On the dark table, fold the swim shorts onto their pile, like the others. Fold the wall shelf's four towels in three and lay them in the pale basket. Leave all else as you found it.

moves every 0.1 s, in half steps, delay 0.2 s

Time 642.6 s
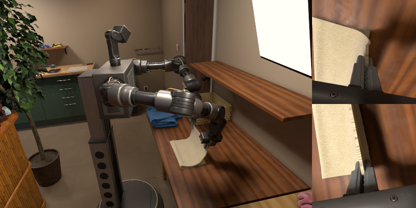C524 R562679493487590542599507516003e522583438 L553679548495599491599506515003e537581606

R536536505500500491500 L538536508502500490500
R536536505500500491500 L536538509502500490500
R535534503502500490500 L536536509502498490500
R533534504502500490500 L535536507502500490500
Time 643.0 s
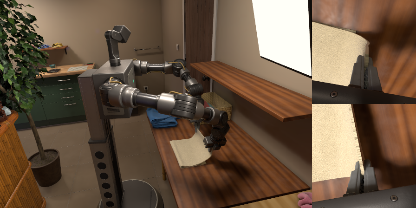C524 R569686494492590543599501516003e524589443 L561687549500600492599501515003e537587603

R533534504502502490500 L535534507502500490500
R533532504500502491500 L533534508502500490500
R533532504500500491500 L532534506502500490500
R530530503500500491500 L530532507503500492500
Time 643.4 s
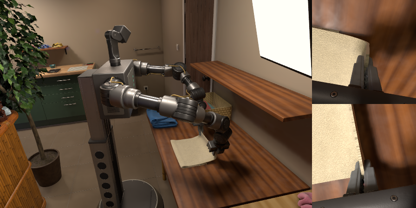C524 R576693495497590544599495516003e526595447 L567694550506600492599495515003e536592601

R521520501501500493500 L521520505502500495500
R508508498
L501502502
hold
